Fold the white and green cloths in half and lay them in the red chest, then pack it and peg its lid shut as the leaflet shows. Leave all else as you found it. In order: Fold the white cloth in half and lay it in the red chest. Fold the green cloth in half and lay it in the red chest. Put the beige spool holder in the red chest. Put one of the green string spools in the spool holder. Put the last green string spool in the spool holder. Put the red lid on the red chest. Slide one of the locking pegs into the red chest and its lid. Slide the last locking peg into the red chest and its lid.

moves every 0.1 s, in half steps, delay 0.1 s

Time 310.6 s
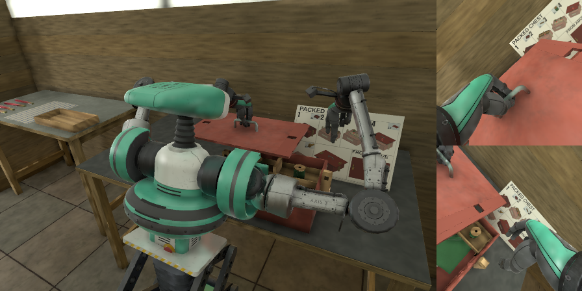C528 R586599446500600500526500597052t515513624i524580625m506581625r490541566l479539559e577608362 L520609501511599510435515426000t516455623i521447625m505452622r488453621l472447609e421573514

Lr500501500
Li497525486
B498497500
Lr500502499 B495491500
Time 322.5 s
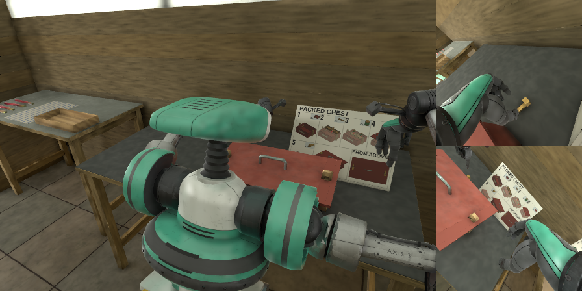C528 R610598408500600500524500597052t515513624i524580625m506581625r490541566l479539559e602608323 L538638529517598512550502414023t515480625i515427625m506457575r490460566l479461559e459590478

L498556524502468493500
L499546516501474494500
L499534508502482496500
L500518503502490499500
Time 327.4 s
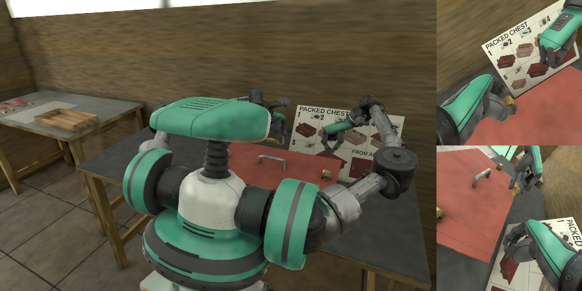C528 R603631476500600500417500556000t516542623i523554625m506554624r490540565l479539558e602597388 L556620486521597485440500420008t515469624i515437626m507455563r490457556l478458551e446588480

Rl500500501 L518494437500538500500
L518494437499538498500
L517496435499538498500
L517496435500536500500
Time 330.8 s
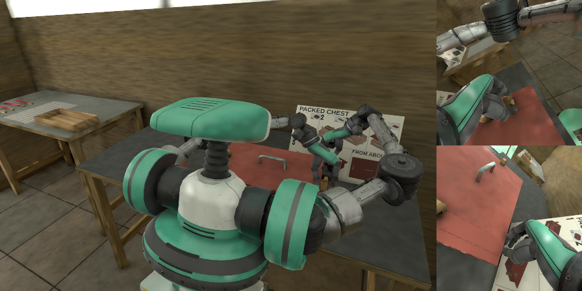C528 R601639475500600500417500556004t515538624i523556625m506556625r490540566l478539560e604601385 L575630422491597476410503544008t515469624i515437626m507455563r490457556l478458551e480604471

Ri501501501
hold
R499500498 L500500500t500492498i502509497
Lt500497499i501503499
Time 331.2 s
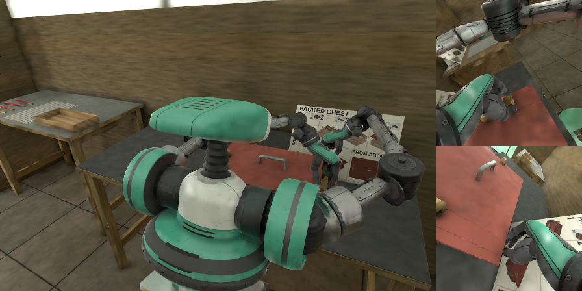C528 R601639475500600500417500556004t515538624i524556626m506556625r490540566l478539560e604600385 L575630422491597476410503544008t515469624i515437626m507455563r490457556l478458551e480604471

Lt500501500i500499500
Lt500501500i499499500
Lt500502500i499498500
Lt500502500i499498500
Lt500505500i500495500m500500502r500501501l500501501
Lm500499504r500500503l500500503
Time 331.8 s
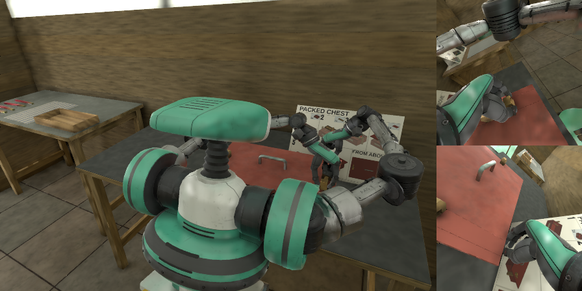C528 R601639475500600500417500556004t515538624i524556626m506556625r490540566l478539560e604600385 L575630422491597476410503544012t515472625i515434626m507455563r490457556l478458551e480604471

Lm500501504r500501504l501502505
Lm500500506r500502507l500501503
R498498497i500501500 Li500501500l501502504
R495498494 L496498495508500497500r500500503l501501504
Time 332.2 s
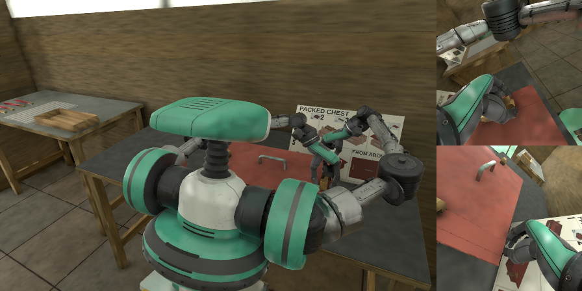C528 R601639475500600500417500556004t515538624i524556626m506556625r490540566l478539560e604600385 L575630422491597476410503544018t515476625i515430626m507456568r490458561l478460555e480604471

R493500488 L496498491515502494500m499500502r500500502l501501503
R491498484 L492498486522502489500m499500502r500500502
R490498483497498500500i501502500 L488500484528502487500l500500501
R491498484i502502500 L487500482531502485500m500500502
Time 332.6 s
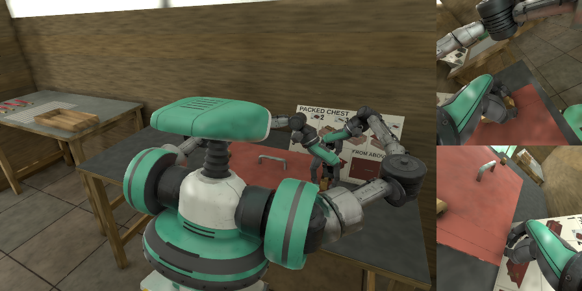C528 R601639474500600501417500556003t515538624i523555625m506556625r490540566l478539560e605600383 L574631421495599486411502545018t515476625i515431626m506455572r490459565l479461559e479601471

L489498481531502485500
Ri502503501 L489498481529502486500
Ri502503501 L488500484529502489500m500501501e494458492
Ri502504501 L489500486526502488500e496460491
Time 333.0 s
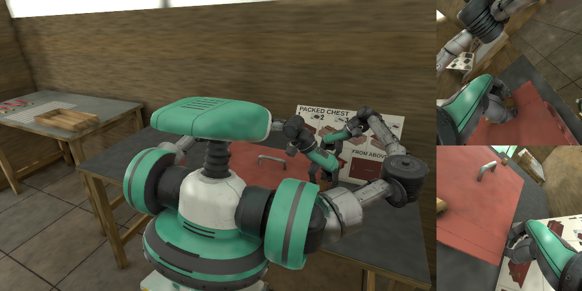C528 R601639473500600500417500556003t515538624i523555624m506556625r490540566l478539560e605600382 L573631419506600508412502547018t515476625i515431626m506456573r490459566l479461560e478594471

Ri502504501 L490500487523502488500e498470491
L492502489518502491500
Ri502504502 L494500492512502493500t500497500i500504500
Ri502505502 L498502497t500494500i500506500
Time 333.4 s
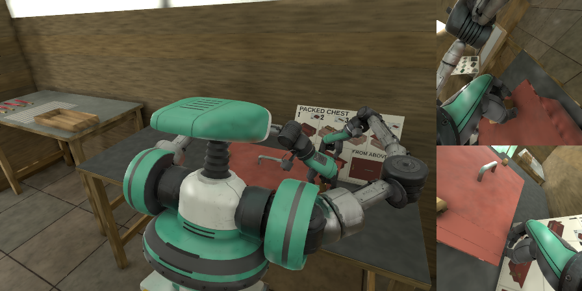C528 R600639473500600499417500556003t515538624i524555624m506556625r490540566l478539560e605601382 L571631417514596524412500548017t515476625i515431626m506457574r490459566l479461560e477588469

L501504502502500499500i500506500
L500504503t500495500i500507500
Lt500495500i501507500
Lt500495500i501507500
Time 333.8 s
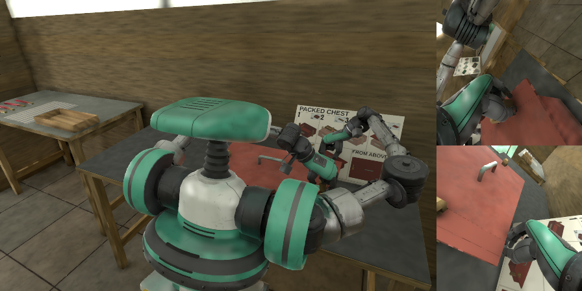C528 R600639473500600500417500556003t515538624i524556625m506556625r490540566l478539560e605601382 L571632418515595527413500548008t515470625i515437626m506457574r490459566l479461560e477588469

L500498500t500495500i500502500
Ri501505501 L503498508t500495499i500500499
L508500514t500494499
L510498520t499494500
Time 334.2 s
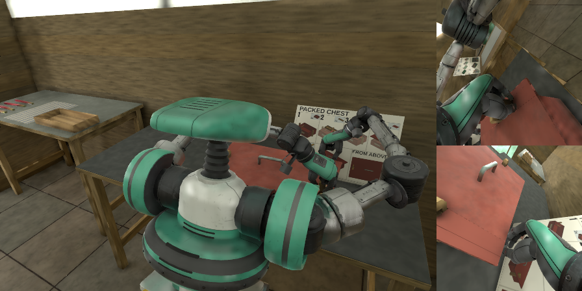C528 R600639473500600500417500556004t515538624i524556625m506556625r490540566l478539560e605601382 L572632418515595527413500549001t516465625i516442626m506457574r490459566l479461560e477588469

L511498524
L511498524t498496500
L511500524t499491497i501507498
Ri502504502 L511500524t501475489i504524490m500500497r500500498l500499498
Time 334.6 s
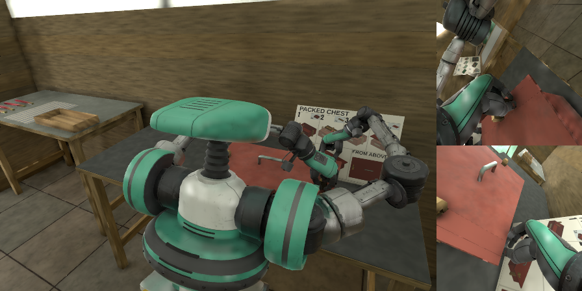C528 R600639473500600500417500556004t515538624i524557625m506556625r490540566l478539560e605601382 L573632421515595527413500549000t517461625i516441625m506457574r490459566l479461560e477589470

L509498523t503462478i507537479r500500497l501500497
L507498517t504458474i508541474m500500497l501500497
Lm500500497r500500497l501499497
Ri501502500 Lm500500497r500500497l501499498
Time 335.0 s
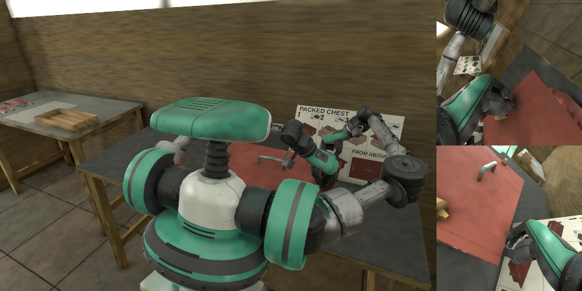C528 R600639473500600500417500556004t515538624i524558626m506556625r490540566l478539560e605601382 L575632424515595526413501549000t518460625i516441626m506456571r490459563l479461557e477590470

Li508541474m500500497l500500498
Lm500500497r500500497l500500498
Ri501502500 L506500515
L511500524m500500497r500499497l500499498
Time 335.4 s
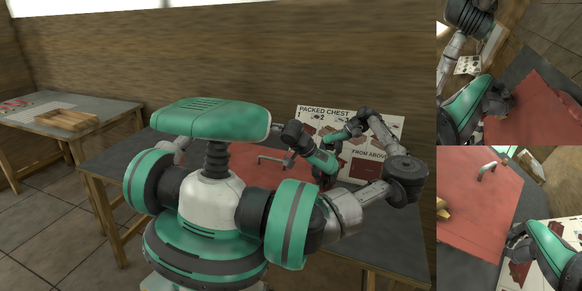C528 R600639473500600500417500556004t515537624i524557626m506556625r490540566l478539560e605601382 L575632424515595526413501549000t518459625i517441626m506456567r490459559l479460554e477590470

L514500529
L514498529m500500497l500499498
Ri501501500 L514500529m500499498r499499498
L515500531
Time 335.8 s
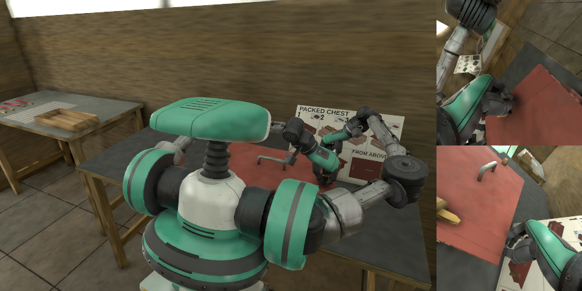C528 R600639473500600500417500556004t515537624i524557626m506556625r490540566l478539560e605601382 L578632428515595526413500549000t519459625i517441626m506456564r490459557l478459552e477592470

L516500535
L519500539e500500500
Ri502500500 L516500535
Ri502499500
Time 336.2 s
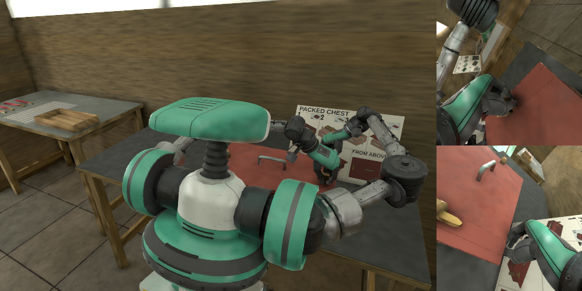C528 R600639473501600500418500557005t515537624i523558626m506556625r490540566l478539560e605601383 L579632430515596525414500550000t521460625i518442626m506455563r490458556l478459551e477592470

Ri502498500
L510500530
Ri502497499 L507500527t501460475i506540474r500499500l500499500
R496502495 L501500514t499470484i504532482m500500502r500500501l500500501
